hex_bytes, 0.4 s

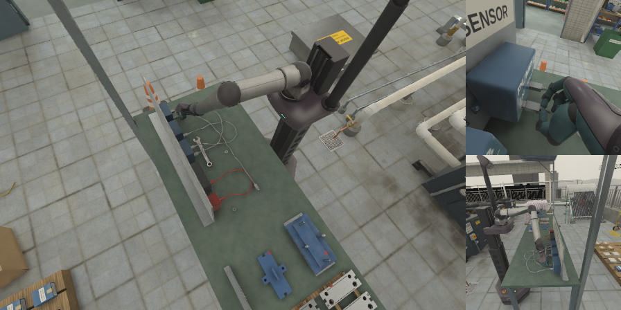R -270 1188 823, -41 90 -15, -39 -3 92, 0, tips 17 37 106, 21 53 108, 7 44 67, -10 41 59, -21 40 53. Base. Camera 1227, 4 90 43, 100 -5 0

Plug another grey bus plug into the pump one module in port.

86A7F181E800800800FE68008008008008008008008077E880280D7E27FA80D7F37FB8007FC
